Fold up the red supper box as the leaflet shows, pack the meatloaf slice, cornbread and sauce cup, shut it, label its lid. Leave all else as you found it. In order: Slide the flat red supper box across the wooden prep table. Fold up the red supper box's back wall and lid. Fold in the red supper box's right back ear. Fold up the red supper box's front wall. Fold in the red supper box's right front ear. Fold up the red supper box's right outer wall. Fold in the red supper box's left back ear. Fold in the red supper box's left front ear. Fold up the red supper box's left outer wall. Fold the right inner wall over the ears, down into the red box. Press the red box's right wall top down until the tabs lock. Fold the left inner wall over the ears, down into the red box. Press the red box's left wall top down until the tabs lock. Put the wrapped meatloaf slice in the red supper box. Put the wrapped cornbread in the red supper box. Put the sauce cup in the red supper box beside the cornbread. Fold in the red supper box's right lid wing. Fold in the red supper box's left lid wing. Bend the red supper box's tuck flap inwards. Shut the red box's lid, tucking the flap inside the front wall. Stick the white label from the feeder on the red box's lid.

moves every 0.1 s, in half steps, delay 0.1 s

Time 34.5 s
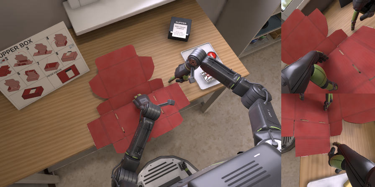C568 R563768378541591491411542519000t529583580i518635605m506540564r490538559l487528593e620710330 L512770337503600491535491407088t515505624i521401625m504402625r487401621l472401605e487740249

R486504526506496529500i507507493 L533504425500506500500e495518449
R483508527507494532500i505504496 L521512450e499512464
R485508528506496534500 L507524481e501504483
R484506530508496535500 L502528496498500499500
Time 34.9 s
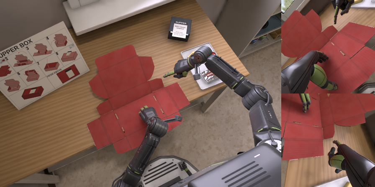C568 R559769385520598496404520518000t529583580i526643597m506540564r490538559l487528593e621713328 L518771324503600492532491406088t515505624i521401625m504402625r487401621l472401605e487743241

R481510526507496532500 L502530496496500498500
R465512523507496532500 L501530494
R444514520506496534500 Lm501497501
R432518519504496533500 Lm501496502
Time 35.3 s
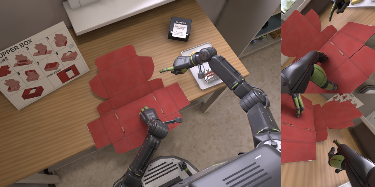C568 R552771390494600501401494515000t529583580i527643597m506540564r490538559l487528593e616716327 L518773325503600495532494406087t515505624i520401625m503404624r487401621l472401605e487743240

R426516516505496531500
R423502499504490524500 Li501500501
R421486476502484514500 Lm502495503
R431476468501478507500 Lm502494503
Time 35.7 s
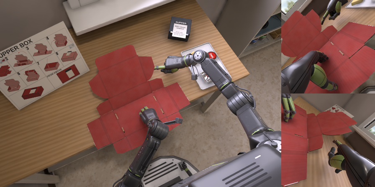C568 R535772392474596502404474509000t529583580i527643597m506540564r490538559l487528593e604718327 L518773325502600495532495405087t515505624i520402626m503404624r487401621l472401605e487743240

R446474468500474504500
R463472472499470502500i500501499 Lm502493502
R474474470501466498500
R482476467503466495500 Li500499499m502491502
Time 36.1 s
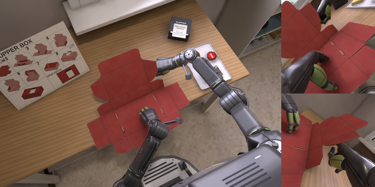C568 R524766384472596497405471489000t529583580i527644597m506540564r490538559l487528593e597715330 L518773325502600495532495406087t515505624i521402626m504404624r487401621l472401605e487743240

R483482461502466492500
R482486458502466490500i501499501 Lm502490502
R483490457503468488500
R488494455506472483500i502499502 Lm502489502
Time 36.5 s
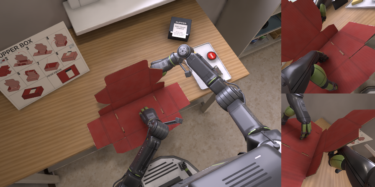C568 R521762376479597493409478464000t529583580i527643597m506540564r490538559l487528593e593712332 L518773325502600495533495406087t515505624i521401625m504404625r487401621l472401605e487743240

R497496459510476478500i501499501e506494505 Li500501500
R504498462514480475500i500499500 Lm502488502
R505498465514482475500i499501498 L501528494
R504502478508488484500
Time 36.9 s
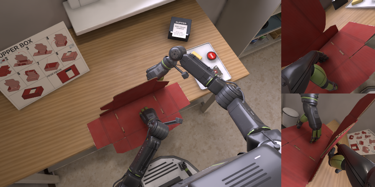C568 R521761367496600499415496448000t529583580i526642598m506540564r490538559l487528593e595711332 L518772325502600495533495406087t515505624i521402625m504404625r487401621l472401605e487743240

R501502494i501502498 Lm502488502
Ri502502499
Ri504501500 Lm501487501
R500504500501500498500i505500501
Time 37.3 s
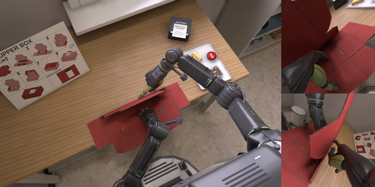C568 R521761365501600501417501445000t529583580i525645595m506540564r490538559l487528593e594711332 L518772325502600496533495406087t515505624i521402625m504403626r487401621l472401605e487743240

R504512495508498488500i506498502
R511524492515496476500i505501498
R513534486514498480500i503502496 Lm502486500
R514536480507502490500i500502496
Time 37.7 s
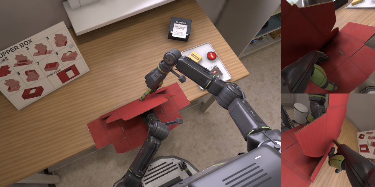C568 R523764363512599508418514444000t529583580i530646594m506540564r490538559l487528593e595712332 L518772324502600496533495406087t515505624i521402625m504403626r487401621l472401605e487743240

R511526485i496500500 Lm502486500
R503514495i495493509 Lm502486500
Ri497492510 Lm502486500
Ri501491511
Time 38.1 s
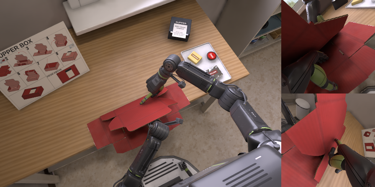C568 R525767361513599509417516446000t529583580i524648591m506540564r490538559l487528593e597714331 L518772324502600496533495406088t515505624i521402625m504402625r487401621l472401605e487743239

R502508501i505491511 Lm502486500
R506518496502500496500i509492510 Lm502486500
R510530489503502495500i510492509
R510536487i509490511 Lm502485500
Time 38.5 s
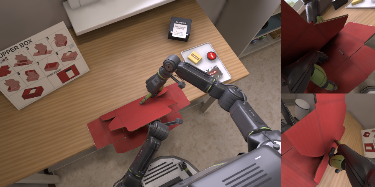C568 R525768360512599508417515447000t529583580i524647592m506540564r490538559l487528593e598715330 L518772324502600496533495406088t515505624i521402625m504402625r487401621l472401605e487743239

R509542486i509489512
R506538487i509489512
Ri509489512
R504530491
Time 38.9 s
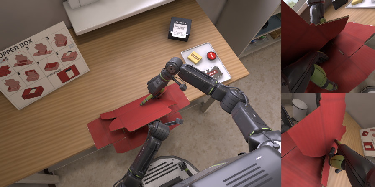C568 R525770359509599506415511449000t529583580i524649590m506540564r490538559l487528593e600716329 L518772324502600496533496406088t515505624i521402625m504401625r487401621l472401605e487743239

L498528499486502496500
Ri509489512
hold
hold
R498506504505496489500i510490511
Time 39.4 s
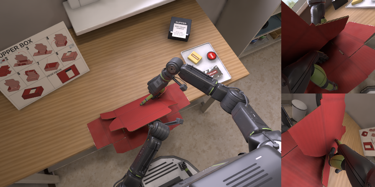C568 R526771359509599506415510449000t529583580i524649589m506540564r490538559l487528593e600716329 L518772324501600496533495406088t515505624i521402625m504401625r487401621l472401605e487743239

R493488515503496495500i510491511 Lm503486499
R492478523499500502500i510492509
R493476525496504509500i508494507
R492482527492508516500i502496505 Lm502485500
